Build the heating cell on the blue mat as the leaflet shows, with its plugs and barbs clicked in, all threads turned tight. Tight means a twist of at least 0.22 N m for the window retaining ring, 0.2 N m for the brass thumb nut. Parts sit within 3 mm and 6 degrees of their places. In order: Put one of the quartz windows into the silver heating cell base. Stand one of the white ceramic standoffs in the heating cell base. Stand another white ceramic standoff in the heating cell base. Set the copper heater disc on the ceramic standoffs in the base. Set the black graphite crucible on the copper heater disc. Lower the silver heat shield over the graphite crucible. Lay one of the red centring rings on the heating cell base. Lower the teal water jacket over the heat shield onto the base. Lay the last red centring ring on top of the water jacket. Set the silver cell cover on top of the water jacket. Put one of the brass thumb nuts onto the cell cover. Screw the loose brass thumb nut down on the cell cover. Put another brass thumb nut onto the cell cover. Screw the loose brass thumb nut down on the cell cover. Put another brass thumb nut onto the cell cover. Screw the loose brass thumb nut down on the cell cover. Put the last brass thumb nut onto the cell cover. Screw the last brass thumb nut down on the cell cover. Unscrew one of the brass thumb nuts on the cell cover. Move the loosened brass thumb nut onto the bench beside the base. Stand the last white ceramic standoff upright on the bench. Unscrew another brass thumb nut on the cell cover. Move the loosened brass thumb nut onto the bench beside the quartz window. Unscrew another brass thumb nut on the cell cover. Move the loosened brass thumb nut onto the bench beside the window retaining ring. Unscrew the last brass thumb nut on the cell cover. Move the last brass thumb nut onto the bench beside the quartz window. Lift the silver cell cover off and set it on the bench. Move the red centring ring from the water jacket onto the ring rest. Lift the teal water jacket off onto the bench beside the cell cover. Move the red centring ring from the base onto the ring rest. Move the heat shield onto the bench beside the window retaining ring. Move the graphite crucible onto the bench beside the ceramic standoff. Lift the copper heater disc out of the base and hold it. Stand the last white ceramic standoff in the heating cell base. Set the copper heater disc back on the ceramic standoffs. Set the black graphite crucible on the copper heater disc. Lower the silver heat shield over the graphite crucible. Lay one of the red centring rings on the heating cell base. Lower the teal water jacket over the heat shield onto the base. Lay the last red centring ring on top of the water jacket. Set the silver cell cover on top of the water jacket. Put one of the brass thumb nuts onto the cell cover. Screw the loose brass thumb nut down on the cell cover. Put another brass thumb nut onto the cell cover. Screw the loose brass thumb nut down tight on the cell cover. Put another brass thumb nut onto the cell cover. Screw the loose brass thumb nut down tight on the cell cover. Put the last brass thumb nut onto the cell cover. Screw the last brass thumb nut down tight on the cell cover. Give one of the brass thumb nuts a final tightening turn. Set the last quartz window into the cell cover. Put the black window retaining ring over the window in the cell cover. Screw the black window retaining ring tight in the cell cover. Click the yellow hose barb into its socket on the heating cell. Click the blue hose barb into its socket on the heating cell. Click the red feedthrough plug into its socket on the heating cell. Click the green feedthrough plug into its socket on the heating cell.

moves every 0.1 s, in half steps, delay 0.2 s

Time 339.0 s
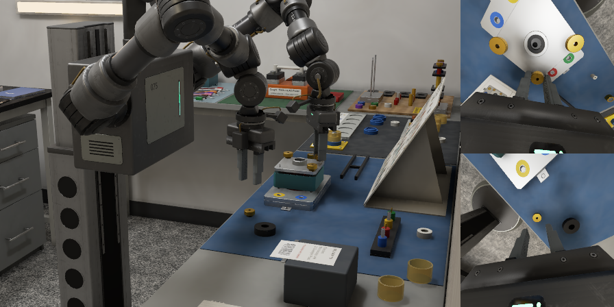C516 R513621607500600500571500430035e480520564 L560620653500600500484500599025e542521708

hold
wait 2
L498498499500452500500
L498498499500406500500
L498498499500386500500
L498498499499384502500
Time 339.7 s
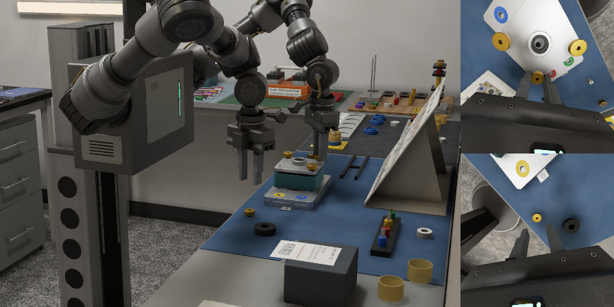C516 R513621607500600500571500430035e480520564 L560620653500600500454500589025e543523708

L498498499497384501500
L500498500498384499500
L500498500500384500500
L500498500500384500500
L500498500500386500500e511516505
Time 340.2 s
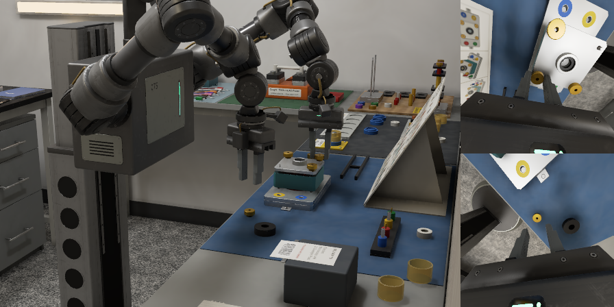C516 R513621607500600500571500430035e480520564 L559620653500600500400500504025e548529711

L500498500500384500500
L500498500500386500500
L500498500500386500500e507512503
L500498500500386500500e499498502
L500498500500386500500
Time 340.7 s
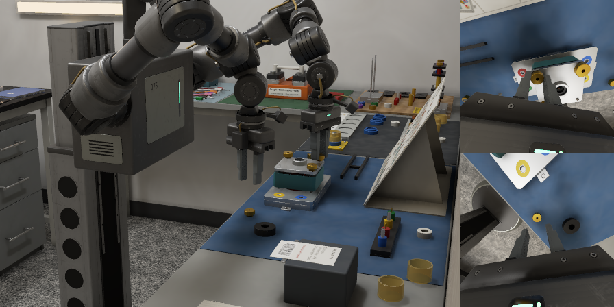C516 R513621607500600500571500430035e480520564 L559620653500600500446500416025e551534712

L500498500500386500500e497494501
L502498501498384499500
L502498501500384500500e500500504
L502498501500384500500e496494500
L502498501500386500500
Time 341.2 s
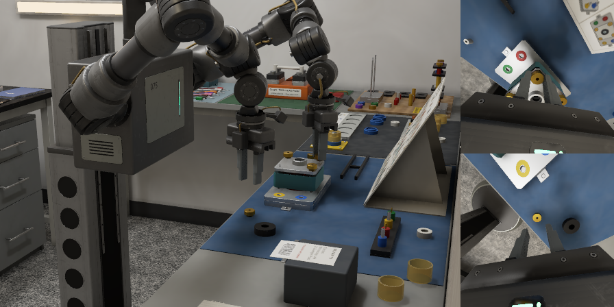C516 R513621607500600500571500430035e480520564 L559620652500600500546500411025e551534712

L502498501500384500500e496494498
L501498503500384500500
L501498503500384500500e496494498
L499498502500384500500e496494498
L499498502500386500500
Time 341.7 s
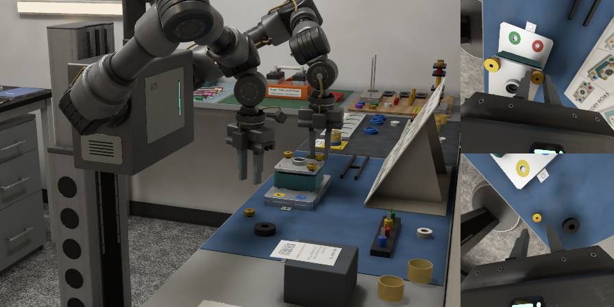C516 R513621607500600500571500430035e480520564 L559620652500600499600500495025e551533712

L499498502500386500500e498498499
L499498502500392500500
L499498502500430500500e500500500
L499498502500470500510
hold
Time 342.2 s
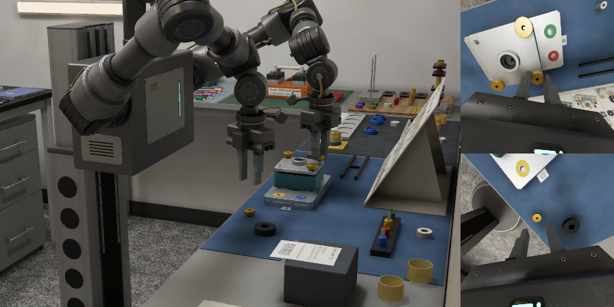C516 R513621607500600500571500430035e480520564 L560620652501600500565500576025e551534712

L499498502500510500500
L500498500500550500500
L500500500502590501500
L498500499502612501500e487478495
L498500499500616500500
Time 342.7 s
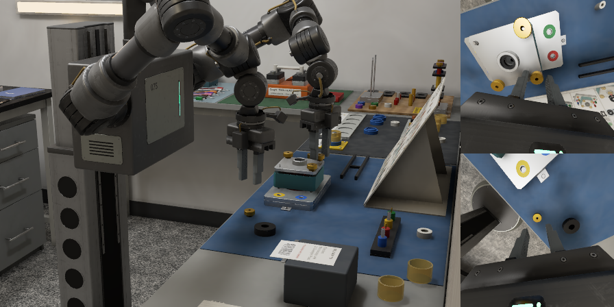C516 R513621607500600500571500430035e480520564 L560620653500600500584500554035e550532712

L500500500500616500500e484476496
L499500502500616500500
L500500500500614500500
L500498500500614500500e483478493
L500500500500614500500
